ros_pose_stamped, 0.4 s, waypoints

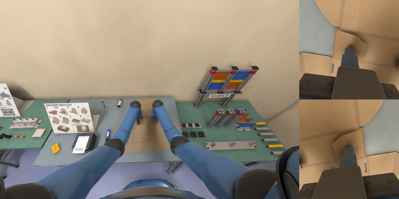R 605 -86 28, 8 0 -100, 0 -100 0, 0. L 605 70 28, 8 0 -100, 0 -100 0, 0. Base. Camera 109 -4 869, 65 -3 -76, -5 -100 0
right_pose: {position: {x: 0.6048, y: -0.0860, z: 0.0280}, orientation: {x: -0.999, y: -0.001, z: -0.042, w: 0.000}}
right_gripper: {position: 0.0000}
left_pose: {position: {x: 0.6048, y: 0.0698, z: 0.0278}, orientation: {x: -0.999, y: 0.000, z: -0.041, w: 0.001}}
left_gripper: {position: 0.0000}
base: {forward: 0.0000, left: 0.0000, turn_left: 0.000}

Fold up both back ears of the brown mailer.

right_pose: {position: {x: 0.5679, y: -0.0944, z: 0.0849}, orientation: {x: -0.999, y: -0.001, z: -0.044, w: 0.001}}
left_pose: {position: {x: 0.5684, y: 0.0782, z: 0.0844}, orientation: {x: -0.999, y: 0.000, z: -0.043, w: 0.000}}
left_gripper: {position: 0.0002}
base: {forward: 0.0001, left: 0.0001, turn_left: 0.000}
